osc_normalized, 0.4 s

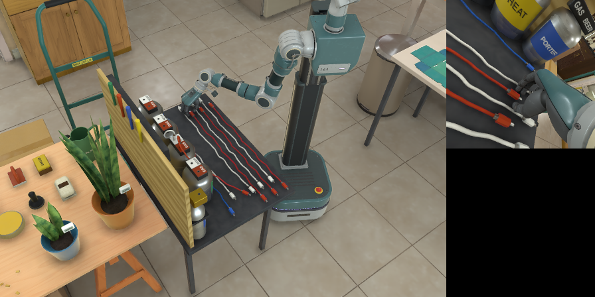R -98 -605 716, -8 -4 -100, 49 -87 0, 26, tips 15 26 124, 24 67 125, 6 67 125, -10 40 66, -22 39 59. Base. Camera 1500 -564 2334, -64 5 -77, 7 100 1

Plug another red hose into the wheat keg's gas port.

[0.081, 0.049, 0.003, 0.000, 0.000, 0.000, 0.47, 0.000, 0.000, 0.000, 0.000, -0.007, 0.000, 0.000, 0.000, 0.000, 0.000, 0.000, 0.000, 0.000, 0.000, 0.000, 0.000, 0.000, 0.000]
